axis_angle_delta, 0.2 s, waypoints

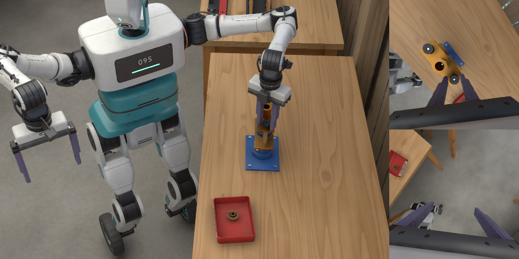R 472 -407 1193, 0 0 -100, 0 -100 0, 128. L 457 288 1031, 0 0 -100, 88 47 0, 39. Camera 1532 -491 2301, -64 31 -70, 45 89 -2

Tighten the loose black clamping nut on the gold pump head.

right position: 0.0 0.0 0.0; rotation: 0.05 0.00 -1.00 0.1
left position: 0.0 0.0 0.0; rotation: 0.04 0.13 -0.99 0.1; gripper: 0.0
